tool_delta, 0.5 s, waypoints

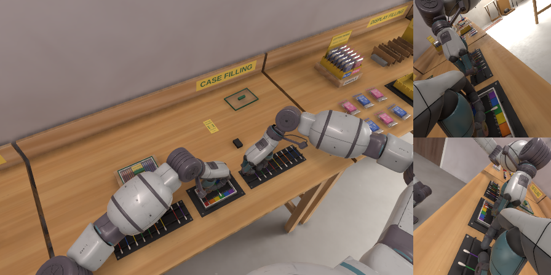R 218 993 622, 1 100 -3, -90 0 -44, 0, tips 24 44 133, 27 72 135, 9 55 93. L 66 997 548, 1 100 -1, -82 0 -57, 0, tips 24 -50 133, 28 -66 135, 9 -55 81. Base. Camera 1025, 3 79 62, 100 -3 0

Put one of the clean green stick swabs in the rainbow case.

R500497501501500500500t500500500m500500500 L500497502501500500500t500497498i500503498m500500503 B500500500
